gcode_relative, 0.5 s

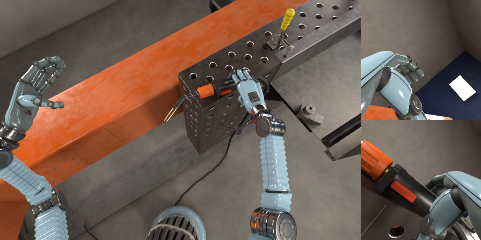R 780 -154 4, 30 17 -94, 83 45 34, 104, tips 16 29 126, 25 150 127, 6 149 127, -12 151 122, -28 153 106. L 530 341 316, 42 -91 -1, -91 -42 -8, 108, tips 16 -23 126, 25 -155 127, 7 -155 127, -11 -156 122, -28 -156 103. Camera 337 -86 790, 32 15 -94, 24 -97 -7

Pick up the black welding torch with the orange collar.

T1 G91 G1 X21.2 Y17.5 Z-0.4 A0.0 B0.0 C0.0 S103.5
T2 G91 G1 X-0.2 Y0.5 Z-0.1
